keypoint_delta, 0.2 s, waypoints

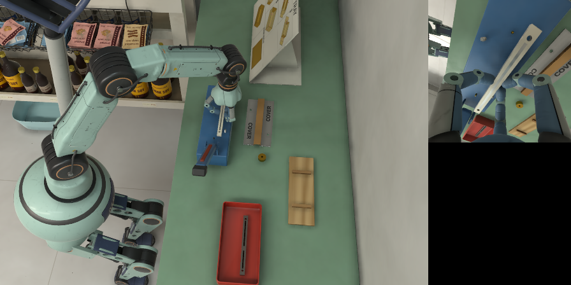R -13 1244 904, -10 99 -2, 99 10 -13, 11, tips 0 -18 132, 9 7 129, -9 8 130. Base. Camera 1334, -3 84 54, 100 4 0

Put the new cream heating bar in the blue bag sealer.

R496502500509501499486500502t500507496i498495498m502496498 B500500500
